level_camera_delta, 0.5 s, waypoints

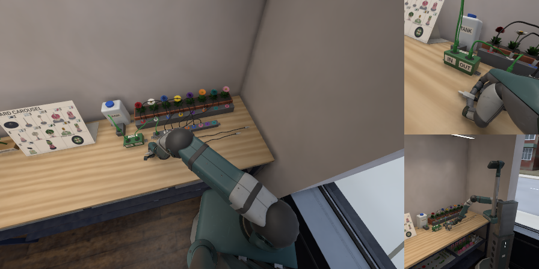R -350 897 427, -45 88 -12, -33 -4 94, 2, tips 18 34 106, 18 58 108, 6 44 68. Base. Head 10 57. Camera 894, 0 84 54, 100 0 0

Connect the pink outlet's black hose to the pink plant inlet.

R500501505488525534498t500501500i500498499m500500500
